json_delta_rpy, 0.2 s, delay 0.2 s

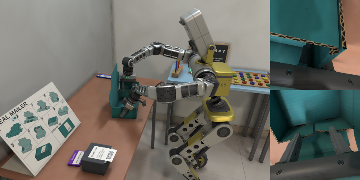R 520 -68 843, 0 2 -100, 100 -1 0, 57. L 533 165 789, 50 0 -87, 0 100 0, 13. Base. Camera 361 1294 1565, 7 -88 -47, -100 -8 0

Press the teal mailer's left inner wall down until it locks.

{"right": {"grip": 0.52}, "left": {"position": {"x": 0.0, "y": 1.1, "z": -10.1}, "rotation": {"roll": 0.2, "pitch": 0.1, "yaw": 0.0}, "grip": 0.09}}
